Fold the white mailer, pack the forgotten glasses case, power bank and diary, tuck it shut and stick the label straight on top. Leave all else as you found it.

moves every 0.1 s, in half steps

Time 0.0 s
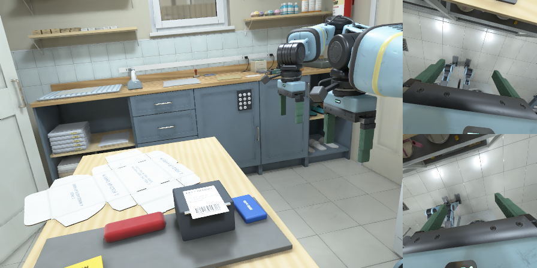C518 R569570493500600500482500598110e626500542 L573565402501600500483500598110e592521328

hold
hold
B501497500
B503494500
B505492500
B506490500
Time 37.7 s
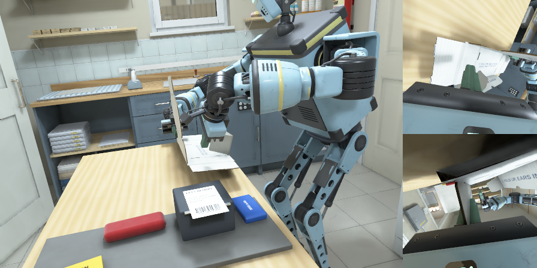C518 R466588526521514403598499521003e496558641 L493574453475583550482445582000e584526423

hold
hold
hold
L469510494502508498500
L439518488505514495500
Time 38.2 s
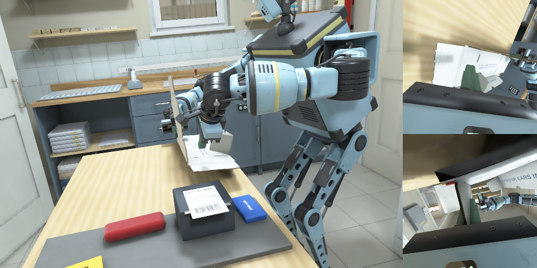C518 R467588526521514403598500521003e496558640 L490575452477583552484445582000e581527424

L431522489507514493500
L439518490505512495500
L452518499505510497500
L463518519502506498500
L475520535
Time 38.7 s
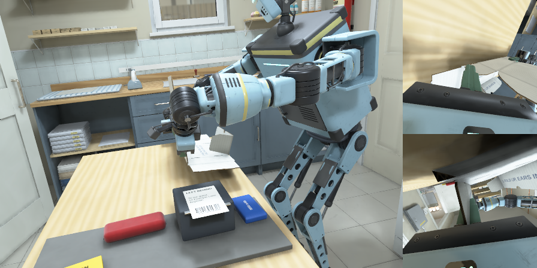C518 R466588526521514403598499521003e496558640 L476580454485581557489442580000e559531439

L488518541500500502500
L503514535499496506500e521500477
L521508521494492511500
L535502509492488515500
L541502510485486518500
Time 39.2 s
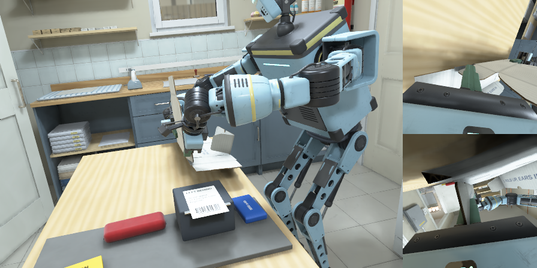C518 R467588526522514403598499522003e496558640 L480583460475582551489445583000e568531432

L538504515479484521500
L535502525475484523500
L534504535471484522500
L529506542469486522500
L520508547470488524500
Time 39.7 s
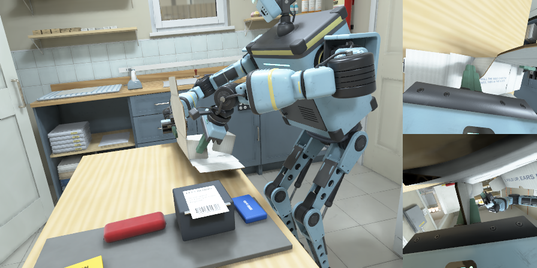C518 R466589526522515404598500522003e496558640 L489584468451584523486466593000e584525423

L509508552469490522500
L499508552468494516500
L487506551471496508500
L475506547476496501500e430490539
L466506540482498498500
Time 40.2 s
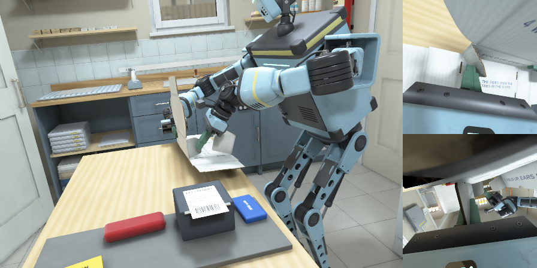C518 R466588526522514403598499522003e496558641 L486586481442582499484489598000e573523428

L459502531
L459500519498500500500
L464500509
L475500505
hold
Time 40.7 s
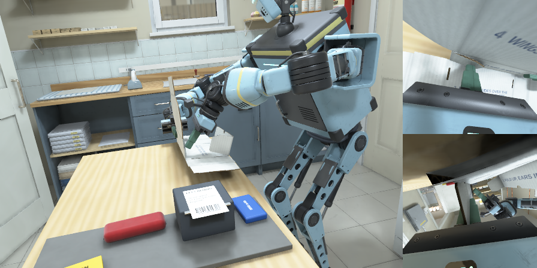C518 R466588526521514403598500521003e496558641 L477586485443582497483492598000e564523435

L508490497
L532474488
R502500500 L545460482502500500500
L545452480506500501500e546472470
L539448479510500501500e550472471
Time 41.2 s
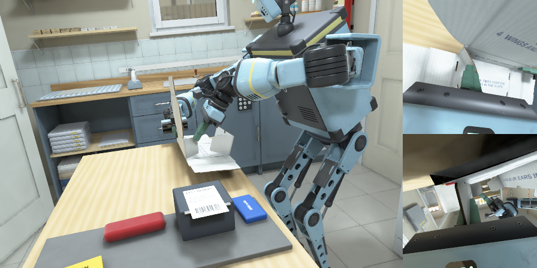C518 R467588526521514403598500521003e496559641 L486577481442581500484489598000e571519430

L530442476518502504500e561482466
Re498496500 L524452459522502501500e569492465
L527474435523502497500e575502466
L527492421523504497500e583510467
L528508415525504495500
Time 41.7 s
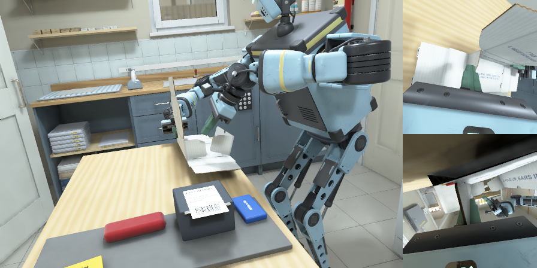C518 R466588526521514403598500521003e496558641 L494569466443580517486469594000e591518420

L521510418524504499500
L519528422524502501500
L515534423526502504500
L513540423528502504500
L510542425528502504500
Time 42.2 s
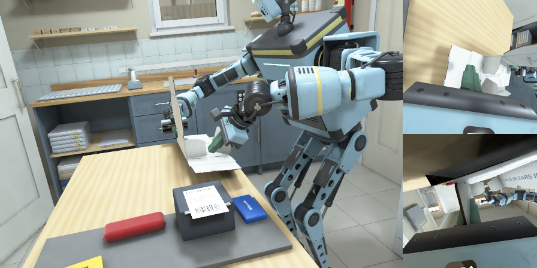C518 R466588526521514403598500521003e496558641 L499578444442572538488447584000e605527417

L510544425527502506500
L508532443522502505500
L506516473
hold
L500500502500500500500
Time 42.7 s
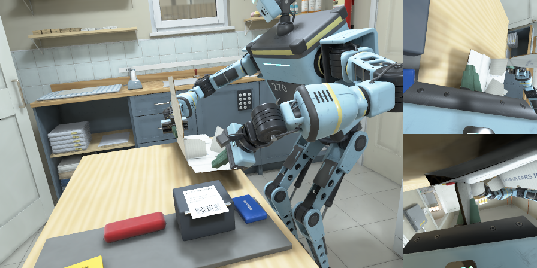C518 R466588526521514403598500521003e496558641 L500583435441566547490437577000e608533417

hold
hold
hold
hold
R500498502496500501500 L499528504e498504502
L501556506500498502500e496512501
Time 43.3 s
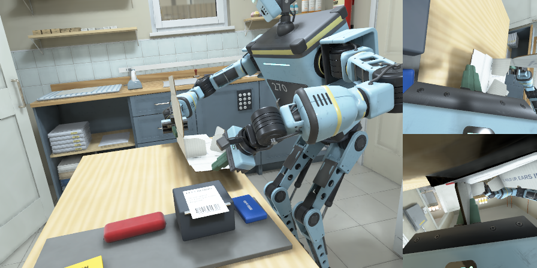C518 R466588526521513403598500521003e496558641 L500587435441565547490436577000e607534417

R500500500496498499500 L499564510
L498556514
R500498500498500502500 L495530522
L496508528
L498478526
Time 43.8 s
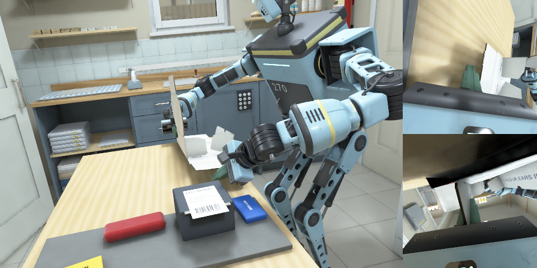C518 R467588526522512403598500522003e496558641 L499596441440565546490436577000e606537417

L502460518498498500500
R500504500502500502500 L504456517496498497500
R500510498506500503500 L507460521495498495500
R501512496508502503500 L510464528489496494500
R501512496510502503500 L514470532481496491500
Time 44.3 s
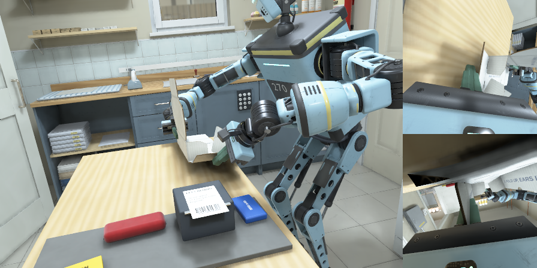C518 R467590526521517404598500522003e496558640 L501585446441570540486442581000e608531416

R500512498510502503500 L513474538477496491500e494462499
R498512498510502503500 L510478542477496491517e488464500
R499512496508502503500 L510482542477498491500e482468502
R501512496508502503500 L511484538477498489535
L507478539473498490500
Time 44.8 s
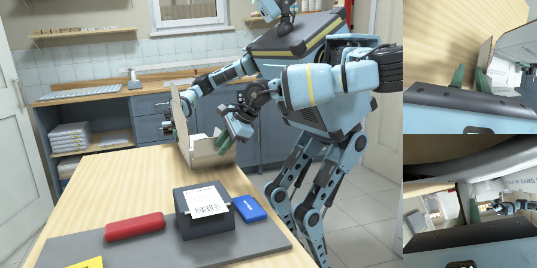C518 R467593525521524405598500522003e494555640 L504579457447582521479463591033e604522417

L504472545469498492524
L503474551467500491500
L502480547469500492500
R498502500 L500488528480500495500
L501496510492500499500
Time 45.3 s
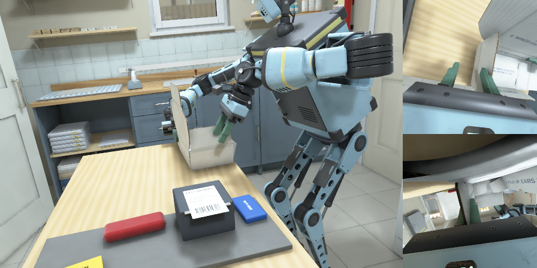C518 R467593525521525405598500522003e494555640 L504574467451587499477488597050e592515420

hold
hold
hold
L513504512504470499500
L525508522510438501516
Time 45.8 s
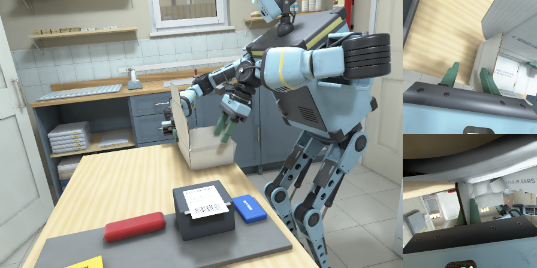C518 R467593525521525405598500522003e494555640 L506574469452588494463486592051e590515421

L529512526522426505500e477504509
L529516526533428511522
L526522532538430515500
L523526539538432517510
L514524546538438517500e475532509
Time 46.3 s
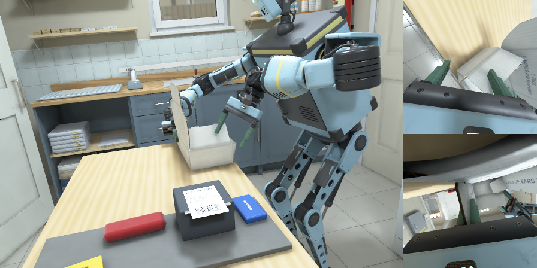C518 R467593525521525405598500522003e495555639 L514580477449585486420458542088e586521422

L505522549534446517500
L500520542524460513500
L494518529515478510497
L486512516505494507500
L477506507496506501488
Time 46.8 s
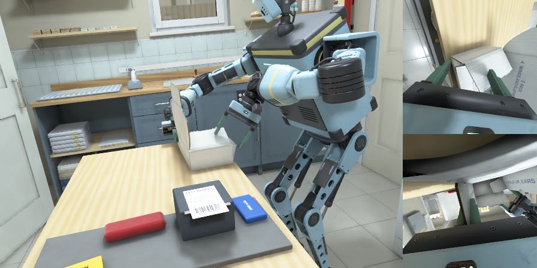C518 R467593525521526406598500521003e494554639 L512583485443581485418445515079e579528425

L479506505492512497500
L483508506493514493493
L489514507494518483500
L493520505494522473497
L494524503496520469500e478482513
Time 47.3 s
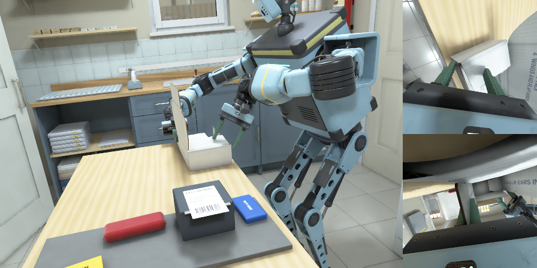C518 R467593525520525405598500521003e494554640 L509587486454588488414459531065e575526427

L496526501500516470495
L496526499501510478500
L499526496502504486500
L501518496
hold
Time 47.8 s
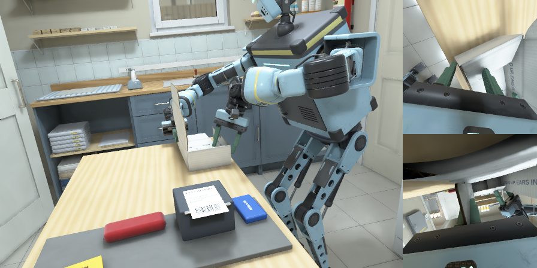C518 R467593525520525405598500521003e495555640 L509592486466594492411471536060e572525429

hold
L504510486489518507500
L505514476478540515519
L492510471468556516500e520488489
L474502472460564511517
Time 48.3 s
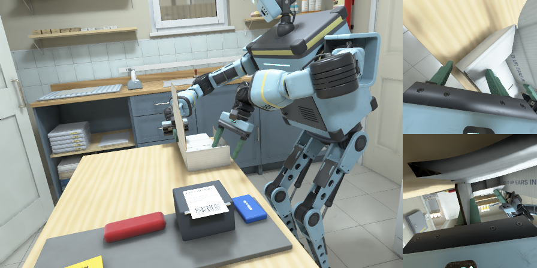C518 R467593525520525405598500521003e495555640 L508593482454588489431472566079e575525427

L452496485459566503500
L440500496462564495477
L440514498467558491500e460480527
L453528492473546492479e466488524
L474534486482528496500
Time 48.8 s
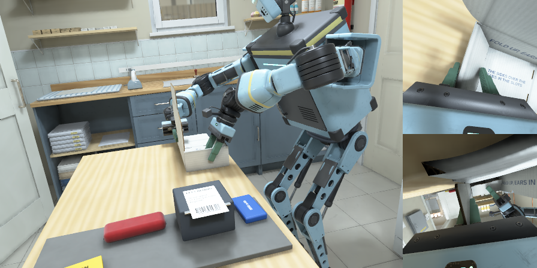C518 R467593525520525405598500520003e495555640 L494596480451587488474499597045e568520432

L491530489494510499490
L502516488
L503504490500498500483
L503496490
L501494494498500500490
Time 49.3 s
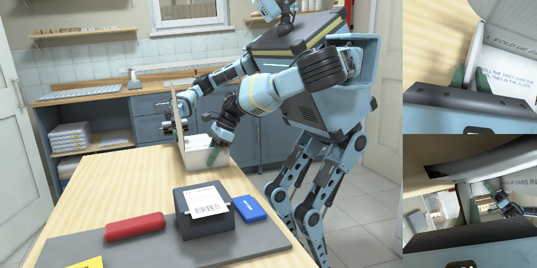C518 R467593525520524405598500520003e495555640 L494598477451586489476499597026e569521431

L501498496498500500490
L500498498498498500490
L500500498498498498490
L500500500496498497490
L498500500496500499490
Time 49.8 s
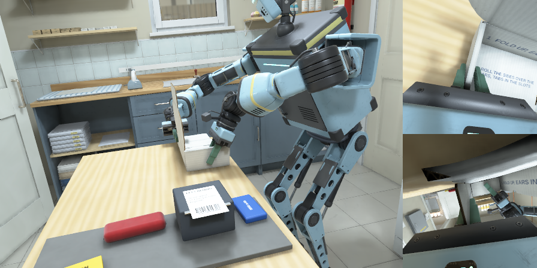C518 R467593525520524405598500520003e495555640 L494598477451587489476499597019e570521431

L498500502498500500490
L498500502498498500491
L500500502498498500491
L498500502498498500491
L498500502498498498492
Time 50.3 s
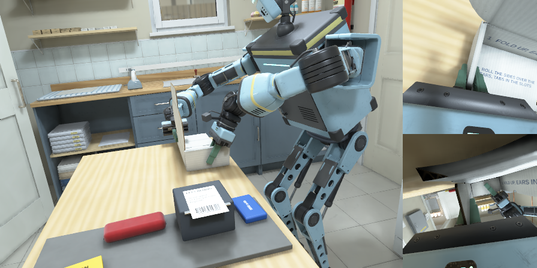C518 R466593525520524405598500520003e495555640 L494598477451586489476499597014e570521430

L498500502498500498493
L498500502498498500493
L498500502498498500500
hold
L497500504498498500495
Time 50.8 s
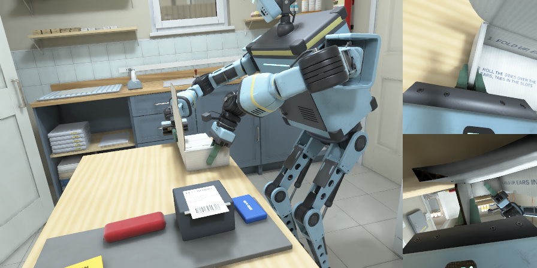C518 R466593526520524405598500520003e495555640 L495598476451586488476500597010e570521430

L497500504498498500523
L497500506
L497504508
L499506508
L499508508
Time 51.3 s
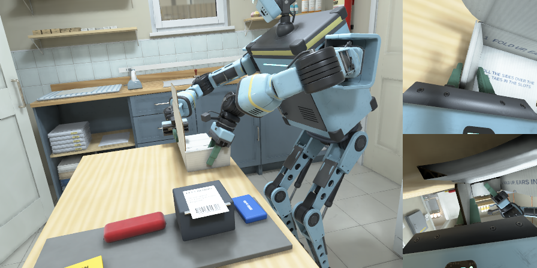C518 R467593525520525405598500521003e494555640 L494599478451586488476500597034e568522432

L501504504
L503500494500500500486
L501494490
L501490494500500500490
L500490498500500500490
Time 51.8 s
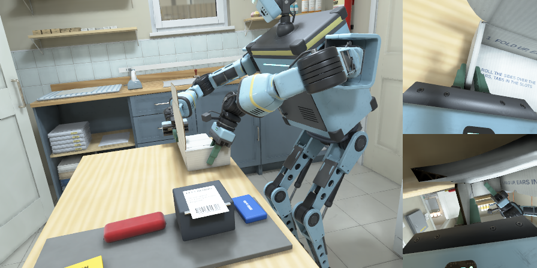C518 R467593525520523405598500521003e495555640 L495598477451587488476500597018e569522431

L500492500500500500491
L498494500500500500492
L498496500500500500492
L498498502500500500493
L497498504500500502495
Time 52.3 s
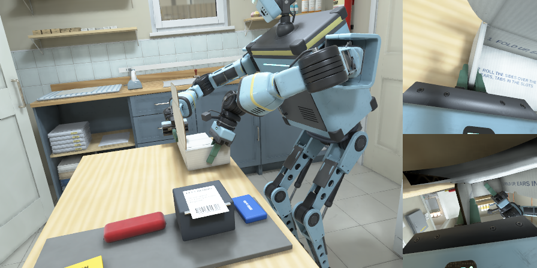C518 R466593526520524405598500521003e495555640 L495598476452587488476500597010e570521431

L497498504500498502495
L497496504500498502495
Le498492502
hold
hold
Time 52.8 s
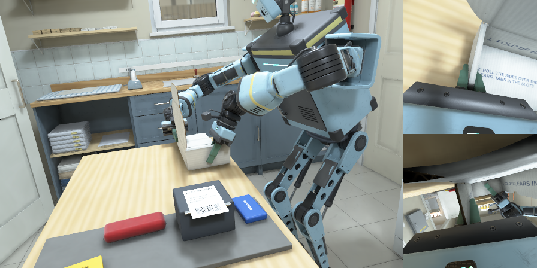C518 R466593526520524405598500521003e495555640 L495598477452587487476501597009e569520431

L498508502502500500504
L498518502
L497524504502498500500
L497526504
L497530504
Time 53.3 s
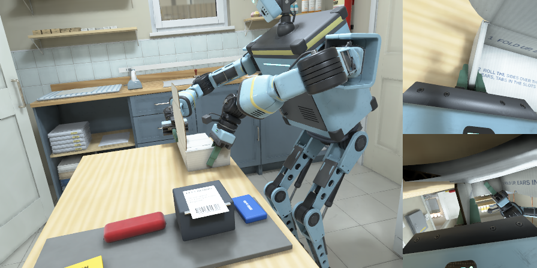C518 R466593526520525405598501520003e495555640 L495601476451587488476500597010e569522431

L500530502500498500504
L500532502
L500534502
L500534502
hold
